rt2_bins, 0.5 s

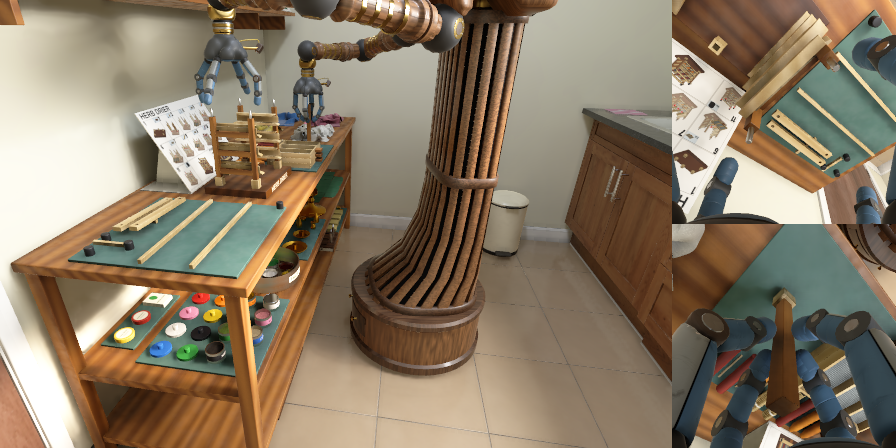R 484 -357 946, 0 -1 -100, 21 98 -1, 28, tips 0 -24 179, 23 0 179, 0 24 178, -24 0 178. L 709 202 1114, 1 3 -100, -97 23 0, 157, tips 0 88 179, 138 0 164, 0 -88 179, -136 0 165. Base. Camera 427 1475 1302, -3 -90 -44, -100 4 0

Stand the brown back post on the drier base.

0 129 128 127 128 128 128 218 128 128 128 128 128 128 128 128 128 128 128 128 128 128 128 128 128 128 49 128 128 128 130 128 126 128 128 128 125 128 126 128 128 128
